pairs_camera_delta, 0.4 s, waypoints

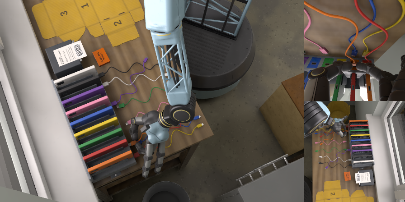R -60 154 1301, -58 49 65, 41 86 -29, 8, tips 0 -17 158, 30 126 155, 0 14 161, -30 126 156. Camera 2052, 0 -34 -94

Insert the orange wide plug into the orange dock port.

position x=-4 y=+2 z=-1 rotation rx=+0.5 ry=-0.2 rz=+0.1 grip=-8 thumb thumb_x=+0 thumb_y=+20 thumb_z=-13 index index_x=+0 index_y=+0 index_z=+0 middle middle_x=+0 middle_y=-30 middle_z=-22 ring ring_x=+0 ring_y=+0 ring_z=+0
